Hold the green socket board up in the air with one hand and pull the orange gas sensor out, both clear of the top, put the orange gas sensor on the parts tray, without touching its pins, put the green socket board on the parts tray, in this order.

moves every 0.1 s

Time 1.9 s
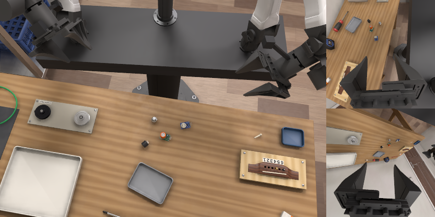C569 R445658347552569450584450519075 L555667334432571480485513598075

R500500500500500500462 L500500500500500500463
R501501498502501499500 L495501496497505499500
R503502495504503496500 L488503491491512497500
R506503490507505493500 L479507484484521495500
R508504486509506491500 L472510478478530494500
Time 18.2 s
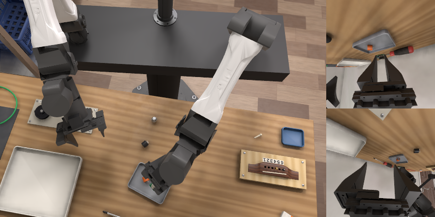C569 R449688295526576440594494533075 L497696267446573458560499420021

L499514497502500499500
L499525496504501498500
L500528497
L500522499
L500515499
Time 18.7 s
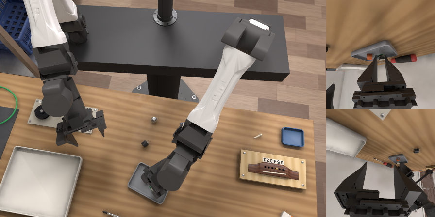C569 R449688295526576440594494533075 L497704266447575461560501420021

L501510499
L501506499
hold
hold
hold
L500500500
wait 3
L500501500500500500512
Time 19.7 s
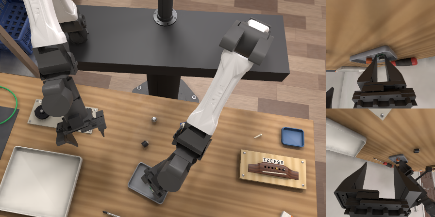C569 R449688295526576440594494533075 L497708266447575461560501420021

hold
hold
hold
L500497500
L500490500
L503478502
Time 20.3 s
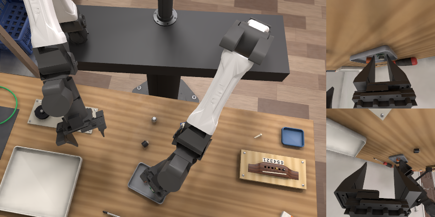C569 R449688295526576440594494533075 L497706266447575461560501420033

L509463504
L517454508500500500540
L528455514500500500540
L534463518501500500527
L534474518
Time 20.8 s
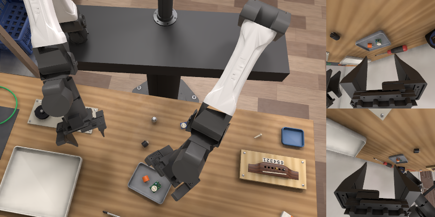C569 R449688295526576440594494533075 L506688271447575461560501420075

L527484514
L516492509
hold
L502499501
hold
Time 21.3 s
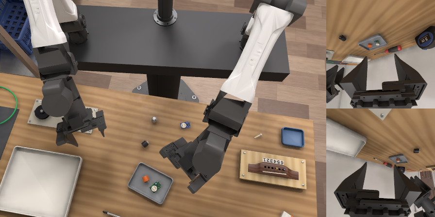C569 R449688295526576440594494533075 L513684274447575461560501420075

hold
L500499501
hold
hold
hold
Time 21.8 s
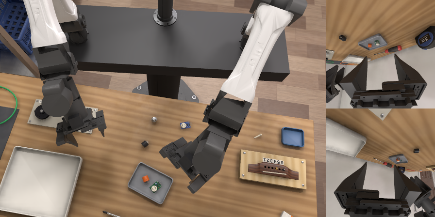C569 R449688295526576440594494533075 L514684274447575461560501420075

hold
hold
hold
hold
hold
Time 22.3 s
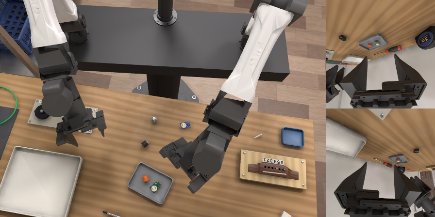C569 R449688295526576440594494533075 L514684274447575461560501420075

done
